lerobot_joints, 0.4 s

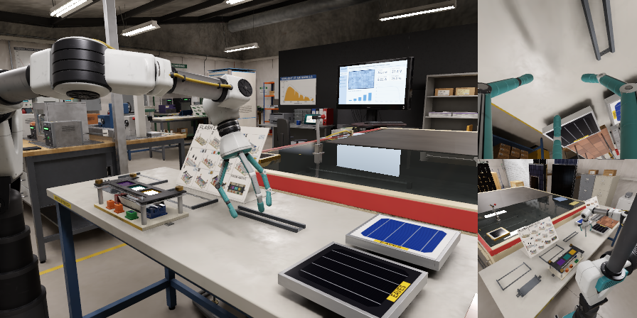R joints 105 49 -112 72 -101 79 -121, 672 -422 96, 18 -34 -92, 80 -50 34, 99, tips 0 -56 200, 49 28 199, -49 28 199. Torso joints 378. Base. Camera 355 -1173 374, 34 92 -18, 94 -35 -2
{"j1.pos": 104.8, "j2.pos": 48.7, "j3.pos": -112.1, "j4.pos": 72.1, "j5.pos": -100.9, "j6.pos": 79.0, "j7.pos": -121.2, "grip.pos": 57, "thumb_x.pos": 0.0, "thumb_y.pos": -56.2, "thumb_z.pos": 199.7, "index_x.pos": 48.6, "index_y.pos": 28.0, "index_z.pos": 199.5, "middle_x.pos": -48.6, "middle_y.pos": 27.8, "middle_z.pos": 199.4, "t1.pos": 378.5, "forward.pos": 0.0, "left.pos": 0.0, "turn_left.pos": 0.0}

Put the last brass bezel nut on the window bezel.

{"j1.pos": 97.1, "j2.pos": 51.9, "j3.pos": -103.2, "j4.pos": 50.1, "j5.pos": -72.9, "j6.pos": 90.0, "j7.pos": -126.2, "grip.pos": 57, "thumb_x.pos": 0.0, "thumb_y.pos": -56.4, "thumb_z.pos": 199.7, "index_x.pos": 49.0, "index_y.pos": 28.2, "index_z.pos": 199.5, "middle_x.pos": -48.9, "middle_y.pos": 27.9, "middle_z.pos": 199.4, "t1.pos": 378.5, "forward.pos": 0.1, "left.pos": 0.0, "turn_left.pos": 0.0}
